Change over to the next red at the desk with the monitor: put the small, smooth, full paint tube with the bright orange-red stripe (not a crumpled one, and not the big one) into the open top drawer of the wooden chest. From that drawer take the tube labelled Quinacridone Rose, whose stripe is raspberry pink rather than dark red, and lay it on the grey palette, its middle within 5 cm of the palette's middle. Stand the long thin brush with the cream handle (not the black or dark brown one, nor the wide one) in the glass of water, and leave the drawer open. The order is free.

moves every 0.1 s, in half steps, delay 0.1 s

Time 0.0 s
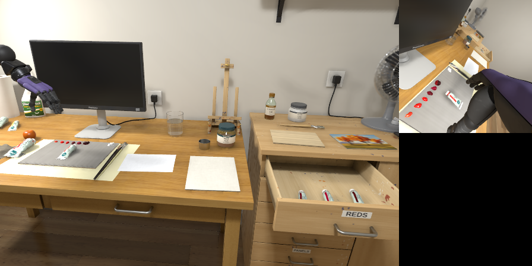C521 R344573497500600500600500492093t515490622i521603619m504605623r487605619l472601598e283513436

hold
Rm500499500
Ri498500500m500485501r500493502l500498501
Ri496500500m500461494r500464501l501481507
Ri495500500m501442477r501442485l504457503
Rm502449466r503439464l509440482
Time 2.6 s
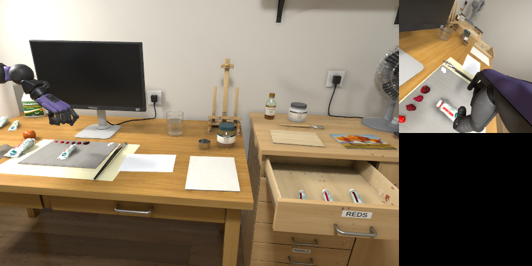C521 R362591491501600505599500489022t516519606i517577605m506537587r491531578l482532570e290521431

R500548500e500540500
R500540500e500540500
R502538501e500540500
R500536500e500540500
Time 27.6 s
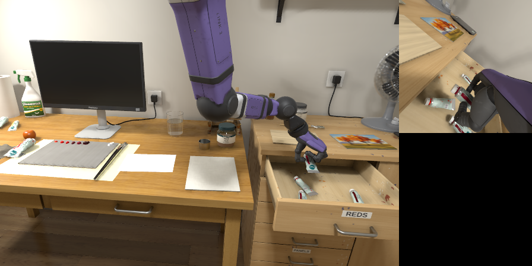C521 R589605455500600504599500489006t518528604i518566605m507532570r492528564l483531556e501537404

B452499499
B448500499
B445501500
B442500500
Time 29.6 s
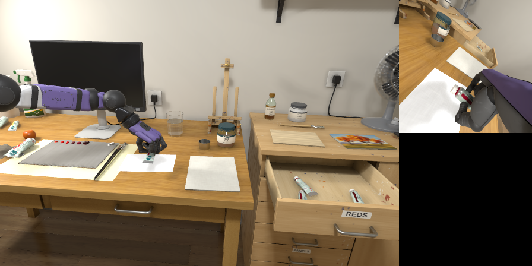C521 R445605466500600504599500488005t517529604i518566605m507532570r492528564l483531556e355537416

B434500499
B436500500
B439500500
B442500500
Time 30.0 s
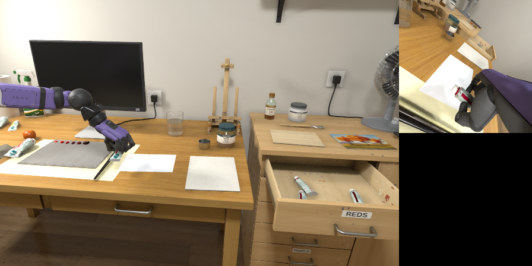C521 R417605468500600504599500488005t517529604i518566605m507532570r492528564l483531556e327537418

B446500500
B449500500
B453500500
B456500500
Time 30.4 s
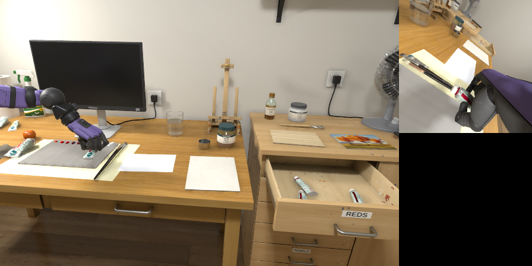C521 R393605470500600504599500488005t517529604i518566605m507532570r492528564l483531556e305537420

B461499499
B465499499
B470500500
B474501500
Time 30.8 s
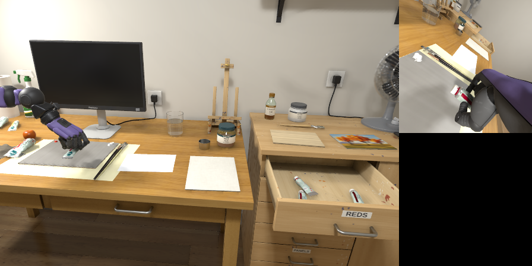C521 R377605471501600504599500488005t517529604i518566605m507532570r492528564l483531556e289537421

B479500500
B484499500
B489500500
B493500500
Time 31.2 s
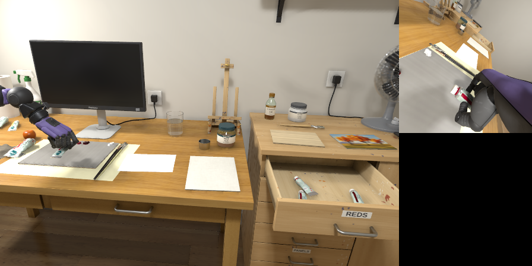C521 R369605472500600504599500488005t517529604i518566605m507532570r492528564l483531556e283537422

hold
hold
hold
hold
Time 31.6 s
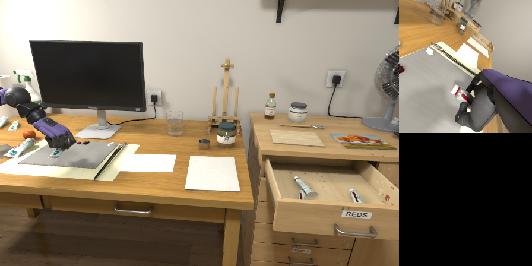C521 R367605472501600504599500488005t517529604i518566605m507532570r492528564l483531556e281537422

hold
R497498534500498500500
R493498569500496500500
R492498595503496499500
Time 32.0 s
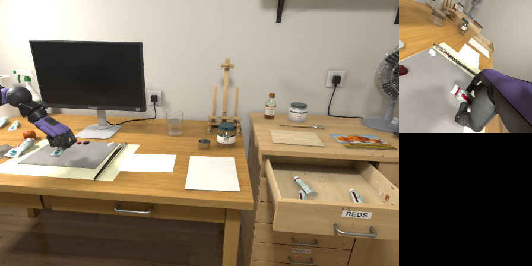C521 R366605480501600504599500489005t517529604i518566605m507532570r492528564l483531556e283535426

R490510592503496499500
R493534565
R496554531500498500500
R498552506t501506498
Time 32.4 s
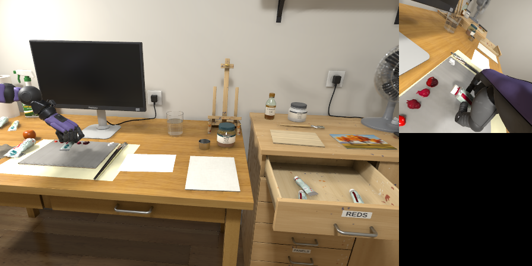C521 R365612494501600505600500491005t517529604i518566605m507532570r492528564l483531556e287530438

R499536502
R500518500
hold
hold
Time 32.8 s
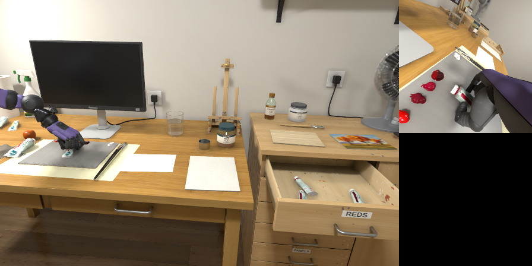C521 R365617494501600505600500492005t518529604i518566605m507532570r492528564l483531556e289529440

Rt500505498i501494498
Rt500502499i500498499r500500499
Rt500499500i500501500r500500501
Rt500497500i500502500r499500500
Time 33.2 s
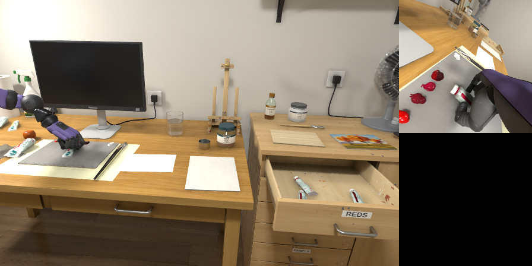C521 R365617494501600505600500492006t518529604i518566605m507532570r492528564l483531557e289529439

Rt500496500i500503500r500500499
Rt499495500i499504500r500500499
Rt499493502i499509500m500501508r500501505l500500506
Ri499507500m500501511l500500505
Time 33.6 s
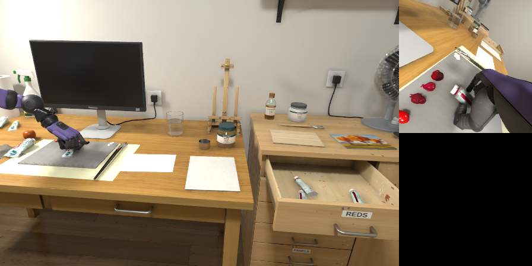C521 R365617494501600505600500492015t517522605i517572606m507533571r492528566l483531558e289529439

Rm499503512r499501505l500501509
Rt500499500m499503509r499502506l500501506
R500498500m499502506l500500504
R500480500m500501504r500501503l500501502
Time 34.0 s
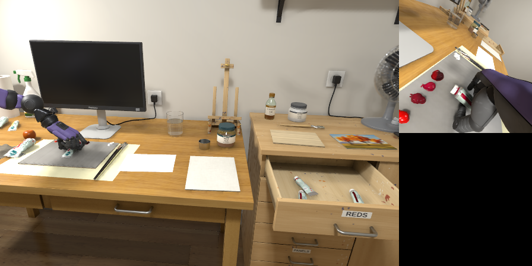C521 R365616494501600505600500492022t517519606i516577606m506536585r491531574l482531566e289529439

R503460499r500501503l500501502
R507444500l500501502
R514438500r500500502l500501502
R517446499r500500501l500500504
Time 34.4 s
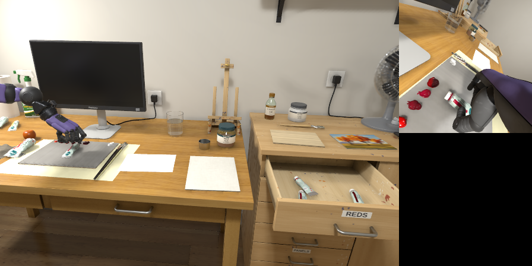C521 R366605494501600505600500492022t517519606i516577606m506536586r491531577l482532568e287531437

R516462498l500500503
R508482498
R504494501
hold
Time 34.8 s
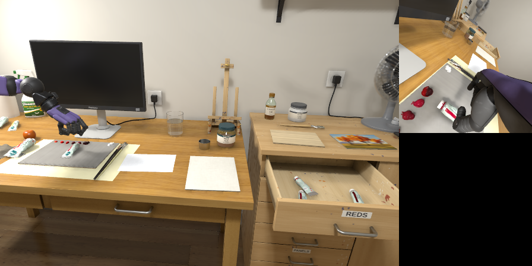C521 R368600494501600505600500492022t517519606i516577606m506536586r491531578l482532570e287530437

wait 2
Rt500498503i500503505m500502505
Rt501491510i501512512m499514520
Rt501481514i502521513m498537533
Rt499476512i504522508m500557530
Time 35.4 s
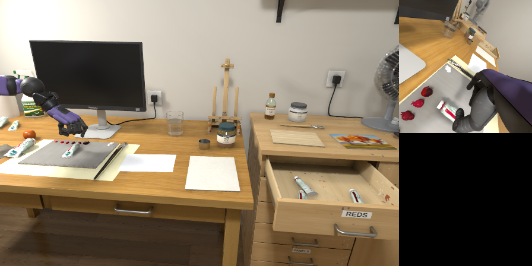C521 R369600494501600505600500492044t518510616i517589617m505550607r491531578l482532570e288530437

Rt498480506i506514502m501549516
Ri504505500m501531503
Ri503502499m501516499
hold
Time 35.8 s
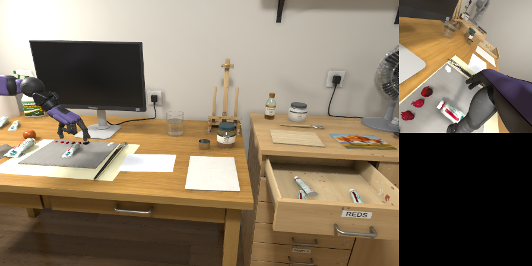C521 R369600494501600505600500492093t516491622i522603619m506598623r491531578l482532570e288530437

Rt499499500 B501500500
Ri501500500m500502500 B508500500
B519501500
B533501500
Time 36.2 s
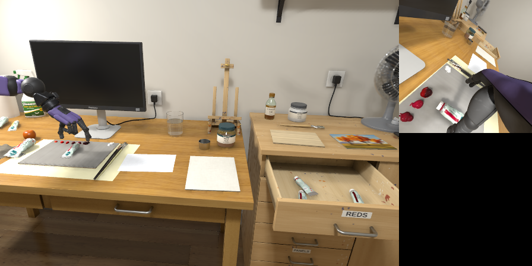C521 R370600494501600505600500492093t515490622i524604619m506605623r491531578l482532570e289530437

B545500500
B554500500
B559500500
B561500500
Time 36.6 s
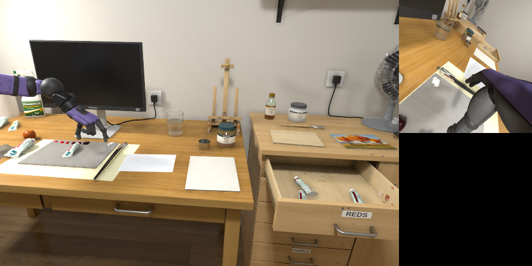C521 R394600492501600505600500492093t515490622i524603619m506605623r491531578l482532570e313530435

B559501500
B554501500
B546500500
B535500500
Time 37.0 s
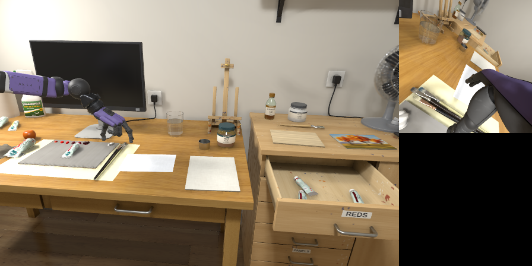C521 R419600490501600505600500492093t515490622i524603619m506605623r491531578l482532570e338530433

B522500500
hold
hold
hold
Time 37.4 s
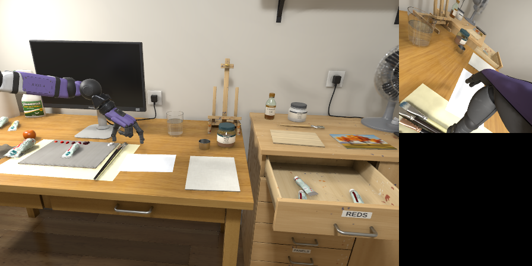C521 R424600489500600505600500492093t515490622i524603619m506605623r491531578l482532570e343530432

hold
hold
hold
R497500493498500499500t500509500i500493502m500491500
R492502487498500496500t500513500i500489503m500487500
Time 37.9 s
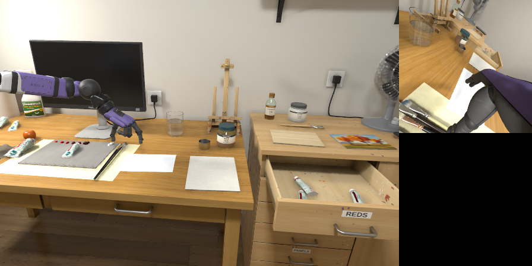C521 R424600489501600505600499492093t515492622i524602620m506603623r491531578l482532570e343531432

R488504482496500495500t500512500m500488500
R486504477496500495500t500512500i500493502m500488500
R486504477494500494500t500512500i500489501m500488500
R485510476494500494500t500510500i500490501m500488500
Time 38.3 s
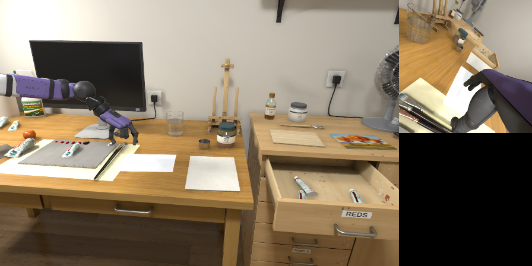C521 R421601484505600502600495492065t515508622i524590623m506587623r491531578l482532570e339533429

R489514481496498495500t500507500i500488500m500495500
R492520483496498495500t500505500i500495500m500495500
R494522491498500496500t500504500i500496500
R497520498t500498500m500496500r500500499
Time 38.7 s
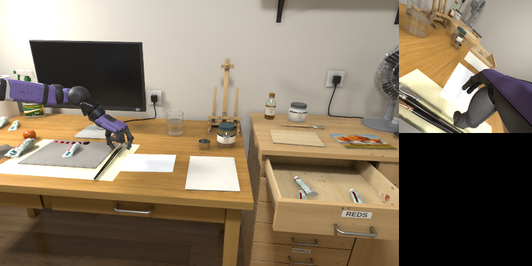C521 R419605480509600499599491493048t515516622i524579623m506579623r491531578l482532570e337534427

R500516500t500498500m500499500
R500512500t500499500i500498500m500499500
R500506500t500506499i499496500m500497500r500499498l501500499
Rt500502500i500499500m501500500r500500499l500500501
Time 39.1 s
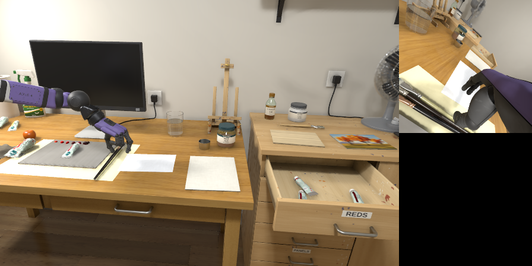C521 R419608480509600499599491492046t515516622i524577623m506576623r491531578l482532570e337534427

Rt500501500i500501500m500502500r499500500
Rr500500501
R500502500
R497510501
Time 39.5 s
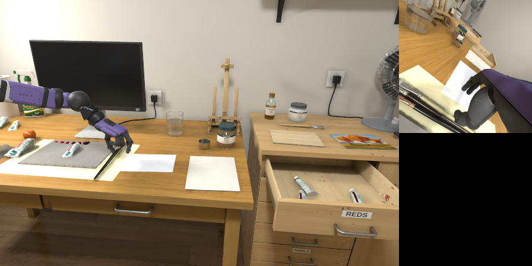C521 R419608480509600499599491493046t515517622i524577623m506578623r491531579l482532571e337534427

R494520501r500500499
R497520501
R503514499
R507508500
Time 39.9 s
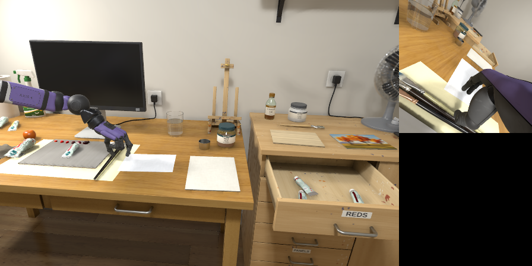C521 R419611480509600499599491493046t515517622i524578623m506578623r491531579l482532571e338534427

R506508499
R506506499
R506506499
R508504498
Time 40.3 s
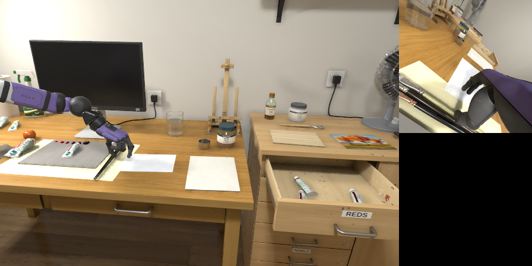C521 R420613481509600499599491493046t515516622i524578623m506578623r491531578l482532571e339533428

R514506497t500501500
R521506497
R527506496t501502500
R528504494
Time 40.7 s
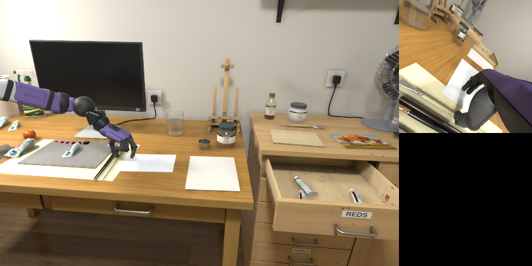C521 R424613481508600499599492493048t514515622i524578623m506578623r491531578l482532571e342532430

R529504493t501503500
R528504494t501503500
R527504496t501503500
R517498497t501504500
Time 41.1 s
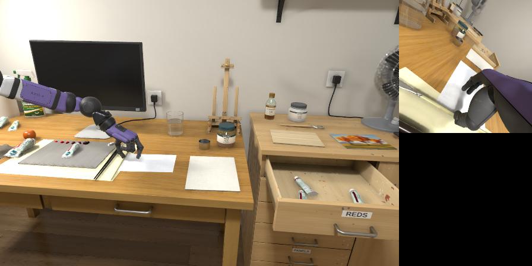C521 R430613480508600499599492493047t515515622i524578623m506578623r491531578l482532571e345530431

R505490496
R487480498
R476476504t500499500
R469482504
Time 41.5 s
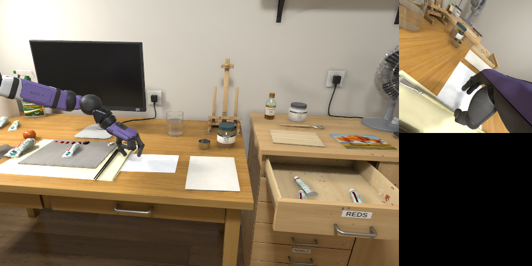C521 R429609480509600499599491493044t516519622i524578623m506578623r491531578l482532571e343532429

R467490502
R480496501
R494500501t500499500
hold
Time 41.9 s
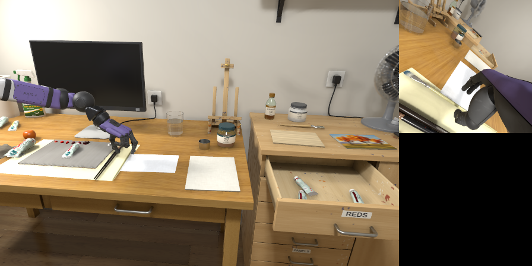C521 R424608480509600499599491493045t515518622i524578623m506578623r491531578l482532571e340533428

hold
hold
Rt499497501i499504500m500496499
Rt500490502i497513499m499486496
Rt500481501i496521497m499472485
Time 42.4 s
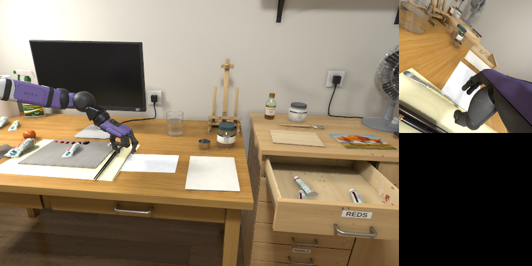C521 R424608480509600499599491493047t515515622i523580623m506576622r491531578l482532571e340533428

Rt500480500i495521496m500464469
Rt500486499i494513496m501473470
Rt500490499i496506498
Rm501496491
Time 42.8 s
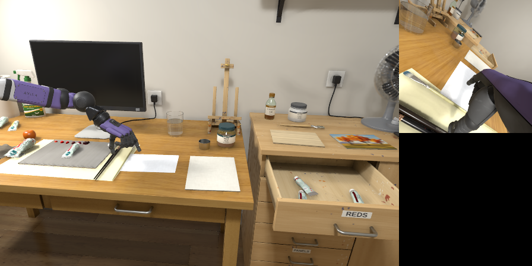C521 R424608480509600499599491493060t515495623i517602619m506538592r491531578l482532571e340533428

Rm500499497
Rt500503499i500496501
Rt500512500i499489503
hold
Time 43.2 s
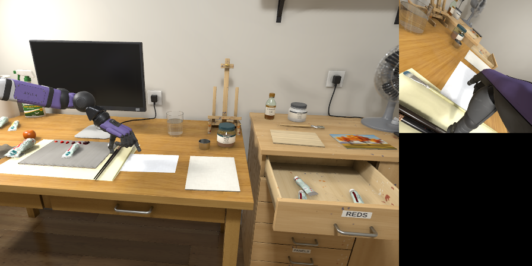C521 R424608480509600499599491493058t515495622i516599620m506536587r491531578l482532571e340533428

Rt500510499i500492502
Rt500510492i500493497
Rt500510487i501487486
Rt501510487i501488484
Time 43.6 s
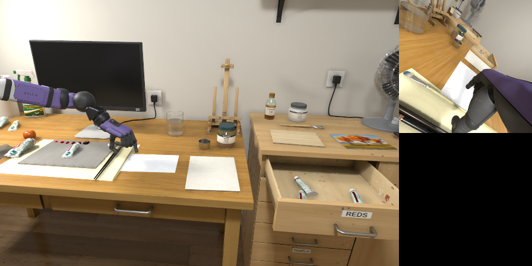C521 R424608480509600499599491493036t515510615i515586618m506536587r491531578l482532571e340533428

Rt501511490i501490487
Rt501512493i501491494
Rt501512496i501490498
Rt501511498i502488499
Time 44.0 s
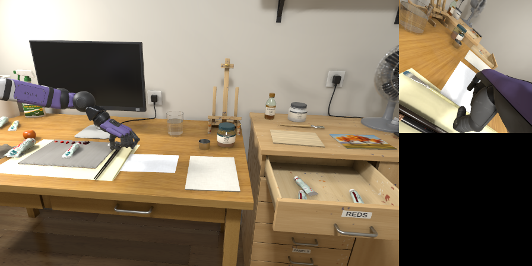C521 R424608480509600499599491493016t517524605i517573605m506536587r491531578l482532571e340533428

Rt500501499i500498499m500500499r500500499l501500500
Rt500502499i500497499m500499497r500499496l501500498
Rt500499500i500497500m500500501r500500499l500501500
Rt501502500m500500501l500501501
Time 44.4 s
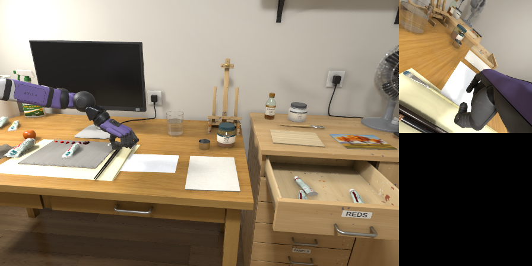C521 R424608480509600499599491493009t517528604i518568604m506536585r491531577l482532569e340533428

Rt500503500r500500501
Rt500501500
Rt501504499i501496498m500499498r500499497l501500498
R500502500t500499500i500499500m500501500r500500499l501500500
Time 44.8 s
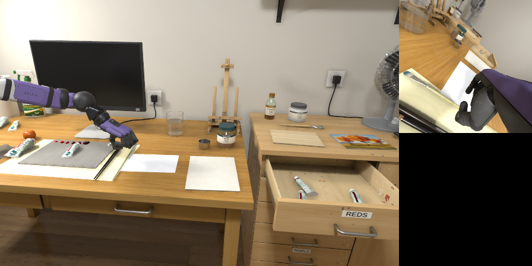C521 R424608480509600499599491493004t517530604i518564605m506536586r491531578l482532570e340533428

R499518502500496507500t500502499i500497499m500500499r500500499l501500500
R501536503501494513500t500501501i500502501m500501501r500500501l500500502
R503540502501494513500
R502538501502494508500
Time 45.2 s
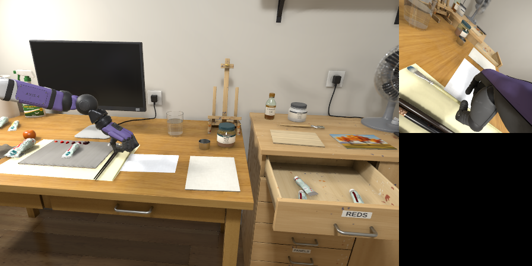C521 R424614481502600500600498496003t518532604i518563605m506536586r492531578l482532570e343532429

R500532500
R498526499
R500514500500500500500
hold
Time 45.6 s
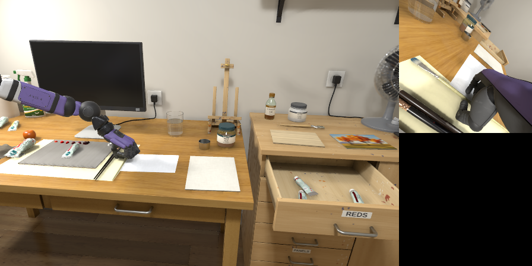C521 R424619481500600500600500497003t518532604i519564605m506537586r492531578l482532571e345531430

hold
Ri499500500
hold
hold
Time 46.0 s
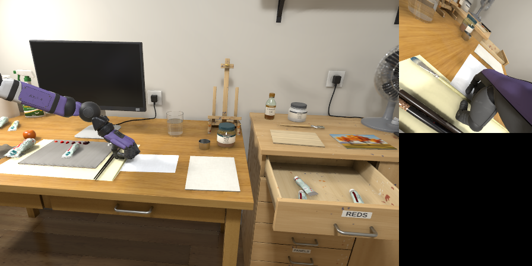C521 R424619481500600500600500497003t518532604i518564605m506537586r492531578l482532571e345531430

hold
R498502499
hold
hold
